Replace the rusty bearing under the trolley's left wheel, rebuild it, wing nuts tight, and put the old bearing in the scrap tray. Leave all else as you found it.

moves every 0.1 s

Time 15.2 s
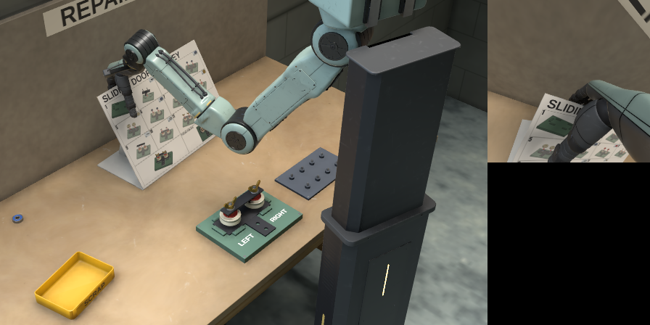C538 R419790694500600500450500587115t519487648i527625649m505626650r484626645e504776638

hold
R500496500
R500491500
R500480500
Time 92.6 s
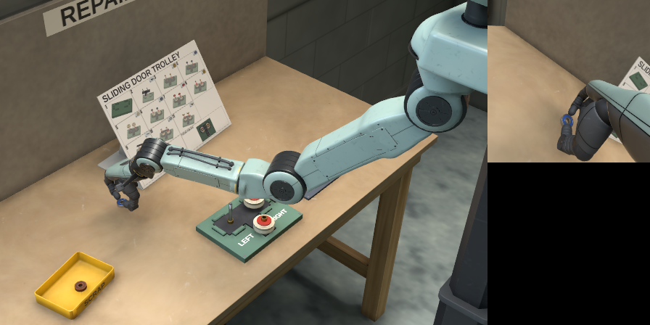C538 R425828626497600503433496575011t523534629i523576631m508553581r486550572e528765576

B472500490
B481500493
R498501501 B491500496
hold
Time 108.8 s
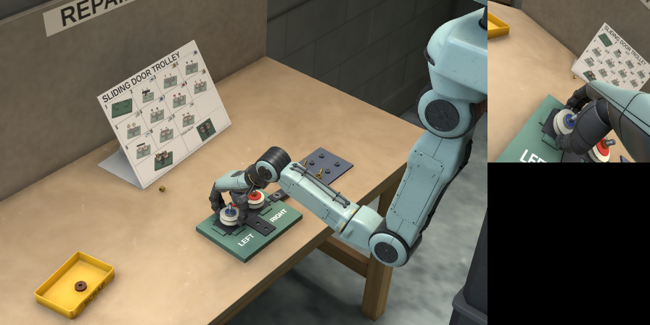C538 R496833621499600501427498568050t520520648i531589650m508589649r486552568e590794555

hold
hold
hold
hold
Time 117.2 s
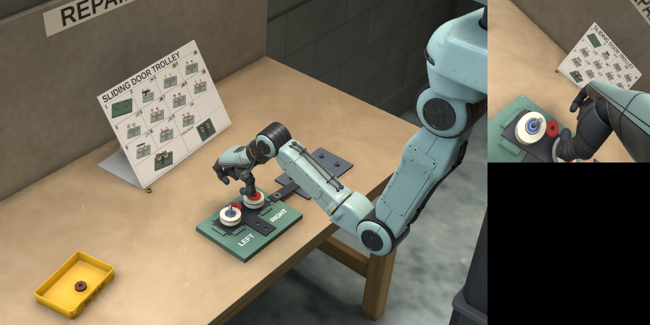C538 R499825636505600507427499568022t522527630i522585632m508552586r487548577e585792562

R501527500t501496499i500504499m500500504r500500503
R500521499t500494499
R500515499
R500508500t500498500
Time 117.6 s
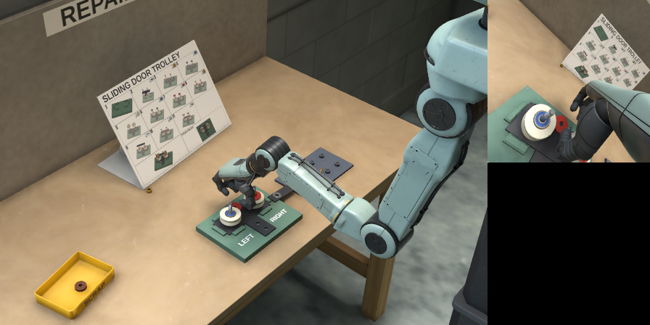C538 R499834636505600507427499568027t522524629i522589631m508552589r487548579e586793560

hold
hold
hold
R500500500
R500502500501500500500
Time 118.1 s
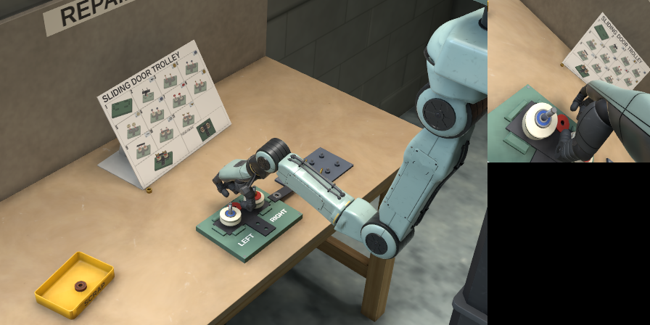C538 R499835636505600507427498568028t522523629i522589631m508552590r487548580e587793560

R500505500502500501500
R500508499502500502500
R500509499
R500509500501500501500
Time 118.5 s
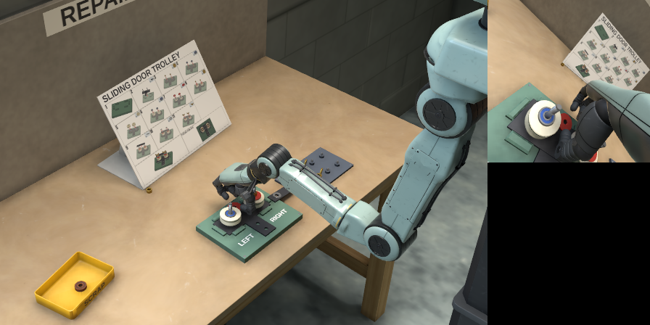C538 R499838636503600510427496568028t522523629i522589631m508552590r487548580e588793559

R500508500
R500506500
hold
hold
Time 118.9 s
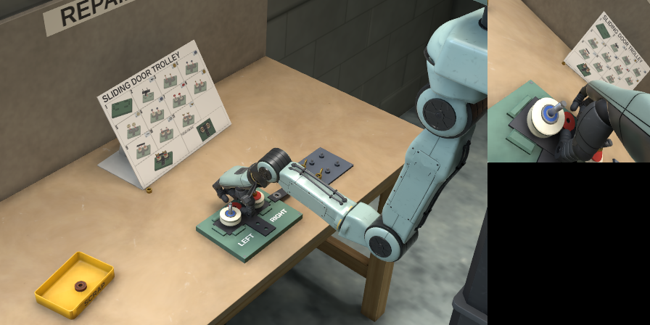C538 R499841636502599510427495568028t522523629i522589631m508552590r487548580e589793558

Rt500502500i500499500
Rt500505500i500496500
hold
Rt500504500i500495500
Rt501503500i501495500
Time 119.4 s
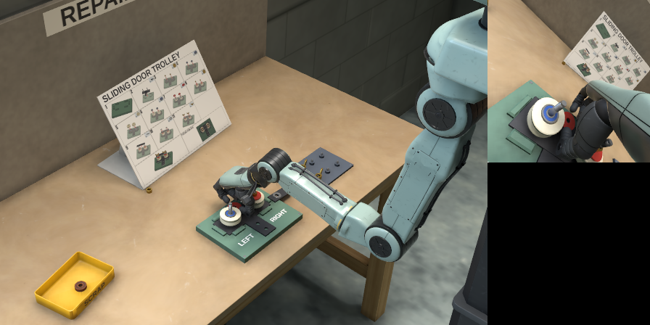C538 R499841636502599510427495568021t522528629i522585631m508552590r487548580e589793558

Rt500502500i501495500
Rt500502500i501495500
Rt500498500i500499500
Rt500500499i500498499m500500498r500500499
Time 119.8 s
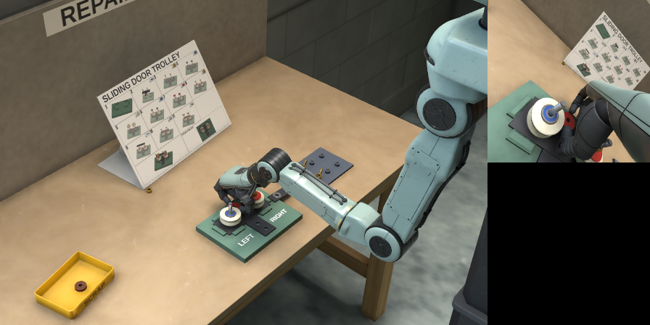C538 R499841636502599510427495568018t522530629i523581631m508552590r487548580e589793558

Rt500502499i500497498m500499496r500500496
hold
Rt500503500i500496499m500500496r500500496
Rt500502500i500497500m500500496r500500497
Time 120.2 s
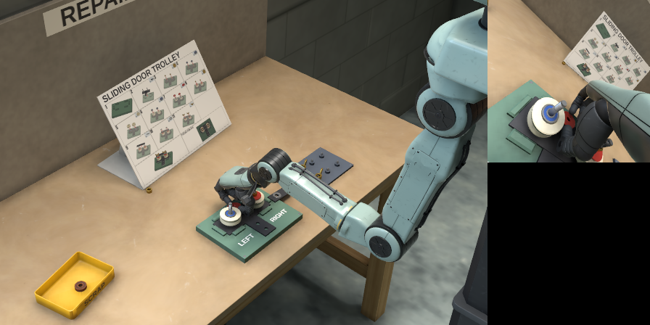C538 R499841636502599510427495568014t522532628i523578629m508552585r487549576e589793558

Rt500502501i500499501m500501504r500500504
Rt500504501i500497501
Rt500504501i500496501
Rt500503500
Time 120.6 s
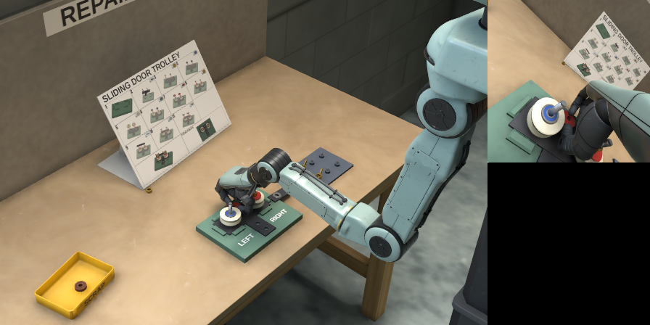C538 R499841636502599510427495568010t522534629i524575630m508552589r487548579e589793558

Rt500498500i499505500
Rt500494499i499511499
Rt500489499i498516499
Rt500490501
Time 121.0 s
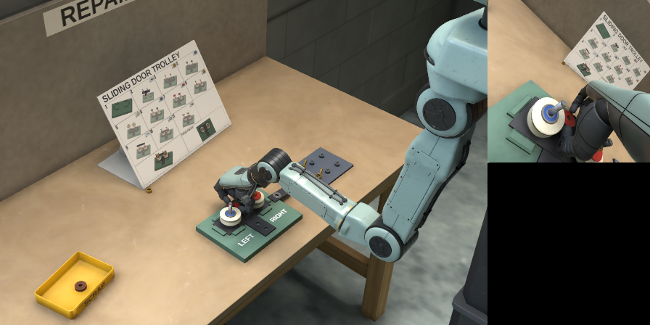C538 R499841636502599510427495568020t522529628i522585630m508553589r487549579e589793558

Rt499491501i499505500
Rt499494500
Ri500499500
hold
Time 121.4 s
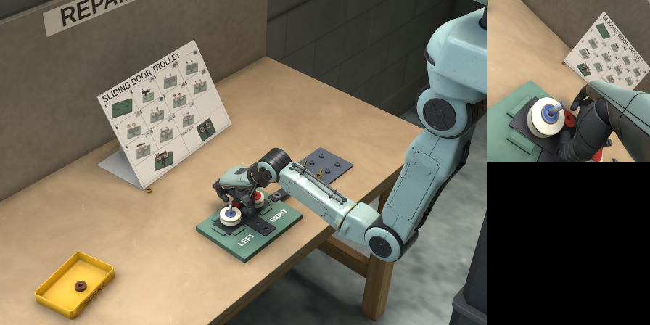C538 R499841636502599510427495568031t521520628i522590630m508553589r487549579e589793558

Rt501499500
Rt502500500
Rt502501500
hold
R499500500499500499500t500502500
R498501502497500497500
R497502504496501495500t499502500
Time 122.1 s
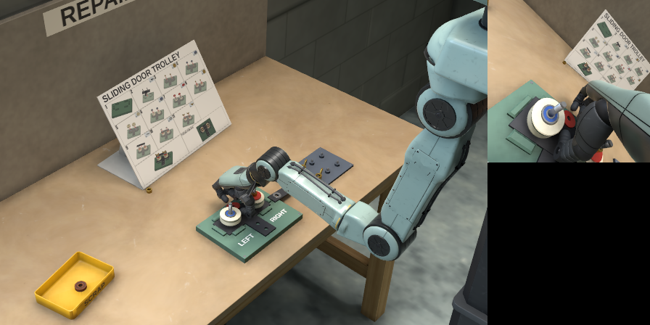C538 R499841636504600508427498568030t523522628i522590630m508553589r487549579e587793559

R496503506494501494500
R495503505493501493500
R495503505494501494500t499500501
R496502504496501495500
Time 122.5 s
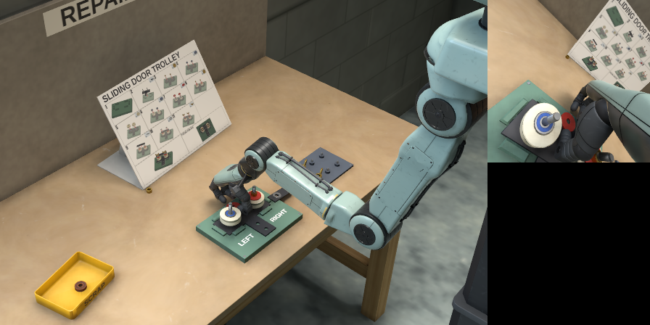C538 R497842638514599499428511569028t522523628i522590630m508553589r487549579e580790566

R498502502498500497500
hold
hold
hold
Rt501502500i500498500
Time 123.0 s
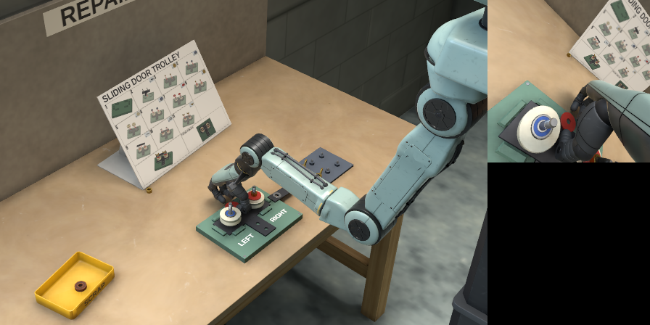C538 R497842638516599497429514569028t521523628i522590630m508553589r487549579e577789568

Rt501505500i501495500
hold
Rt500504500i500495500
Rt500503501i500495501
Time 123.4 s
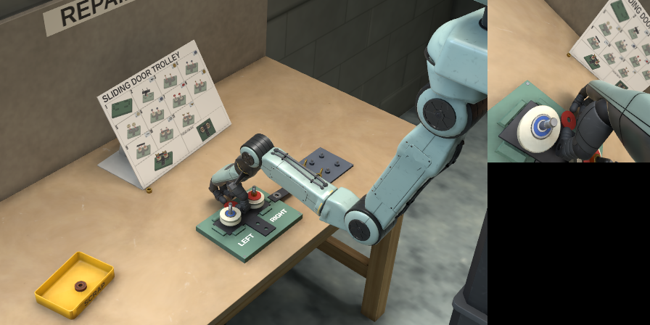C538 R497842638516599497429514569021t522528628i523584630m508553589r487549579e578789568

Ri500495500
Rt500498501i500499500
Rt501500500i500499499m500500499r500500499
Rt501502499i501498498m500500496r500500496
hold
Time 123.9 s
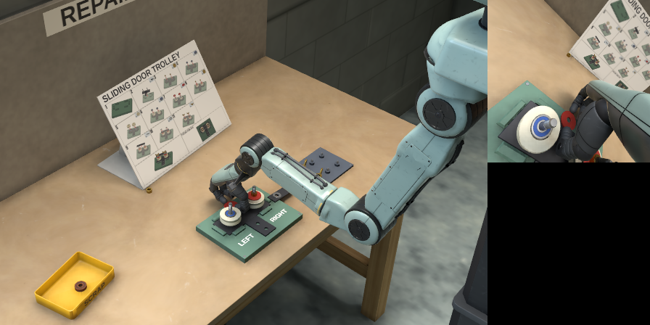C538 R497842638516599497429514569019t522529628i523582630m508553587r487549577e577789568

Rt500503500i500496499m500500496r500500496
Rm500500496r500500497
Rm500500496r500500497
R501500500m500500496r500501497
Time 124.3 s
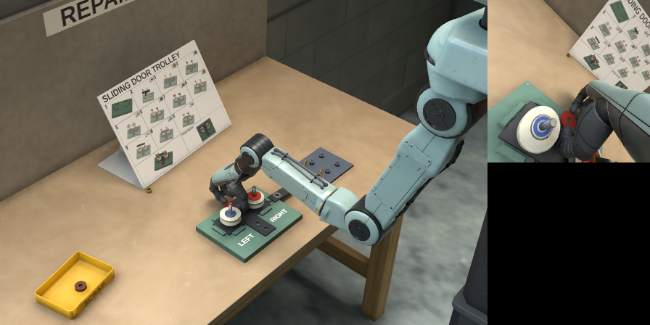C538 R497842638516599497429514569018t522530628i523581630m508553582r487549573e578789568

R501496500
R500490500m500500497r500501497
R500483500
R500478500
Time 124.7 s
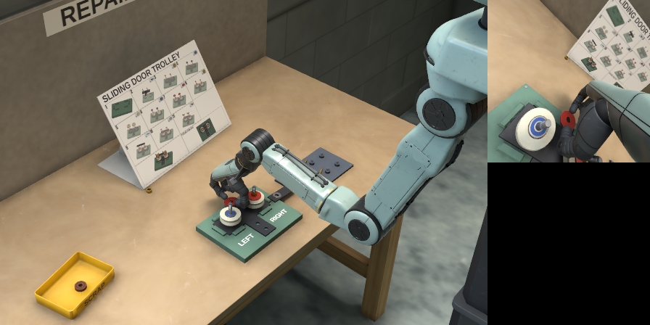C538 R497837638516599497429514569018t523530628i523581630m508553579r487550570e578789568

R500475500
R499473500
R499473500
R500475496500500500500
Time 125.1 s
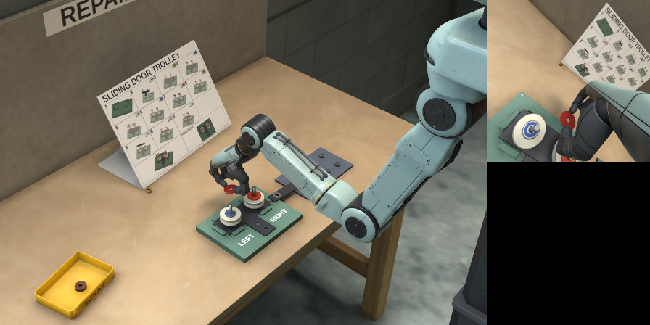C538 R497825638516599497429513569018t523530628i523581630m508553578r487550570e576789569

R500479483502500503500
R501484470505500506500
R501492461507500507500
R500499462507500507500
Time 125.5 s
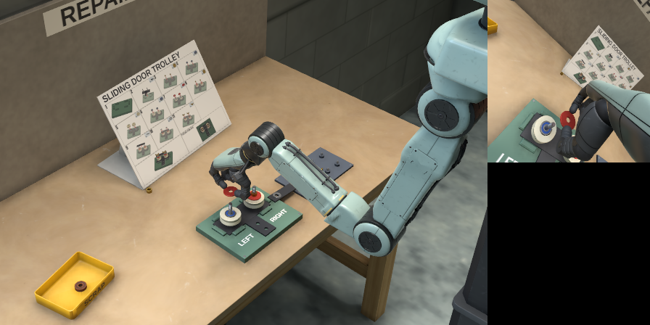C538 R497819627508600504428503569018t523530628i523581630m508553578r487550570e582792561

R500508476
R500512492
R500509500
hold
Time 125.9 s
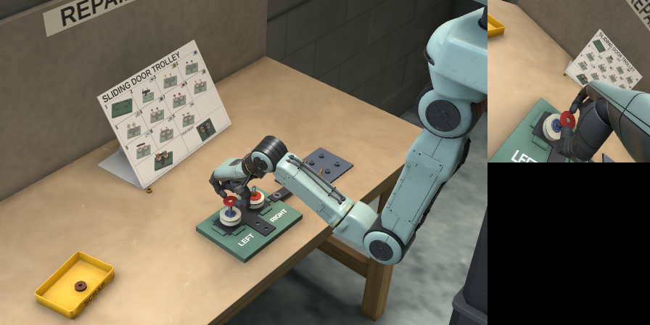C538 R496823621505600507428499569017t523530628i523581630m508553578r487550569e587793556

R500500499500500501500
hold
hold
R500502501
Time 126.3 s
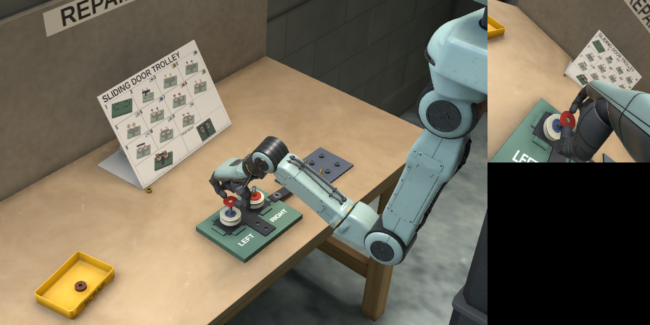C538 R496823621504600508428498569017t523530628i523581630m508553578r487550569e588793556

R499505502
R500506501
R500506500
R500508499
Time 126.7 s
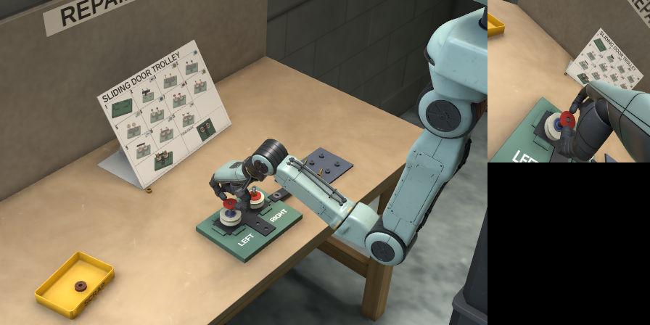C538 R496825621504600507428498569017t523530628i523581630m508553578r487550569e588793556

R500510500
R500512500
R500512500
R500512500
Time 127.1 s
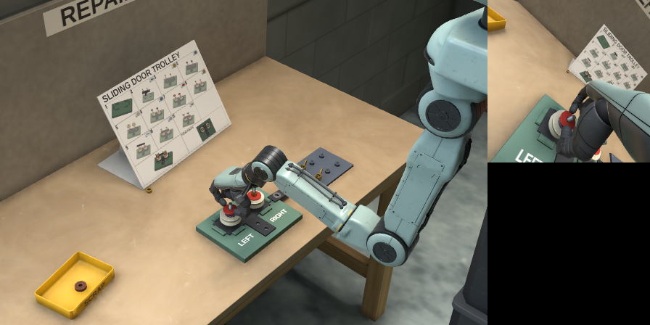C538 R496831621505600507428498569018t523530628i523581630m508553578r487550569e589794555

R500510500
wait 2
R500500500
hold
Ri500498499r500501500
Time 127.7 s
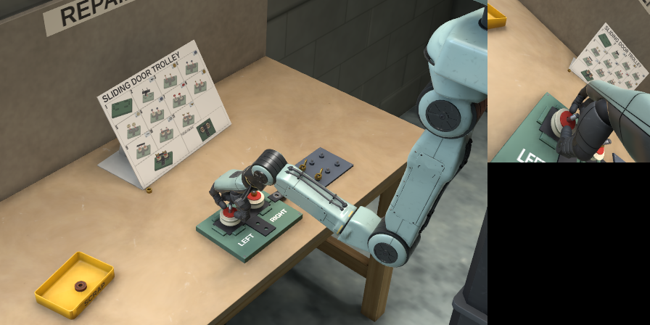C538 R496833621504600507428498569018t523530628i523581630m508553578r487550569e590794555

Ri500499500
R500499500t500499500i500501500r500499500
Rr500499500
Rt500498500i500501500
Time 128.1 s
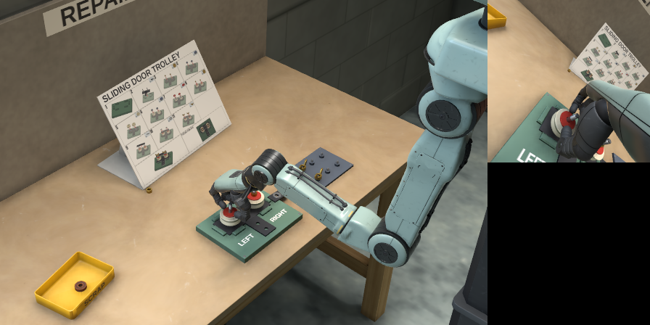C538 R496832621504600507428498569018t523530628i523582630m508553578r487550570e590794554

Rt500498500i500502500
Rt500497500i500504500m500500502r500500502
Rt499494500i499507500m500499506r500499506
R500499500t499496500m500500507r500499507
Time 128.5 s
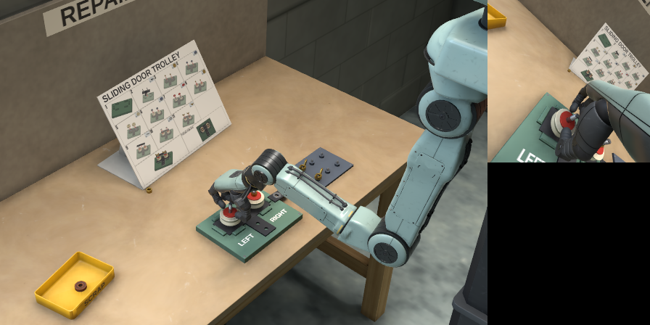C538 R496832621504600507428498569024t522526628i523586630m508552581r487549572e590794555

R500495500m500500504r500499507
R500489500m500500504
R500480500m500500505r500500503
R500474500
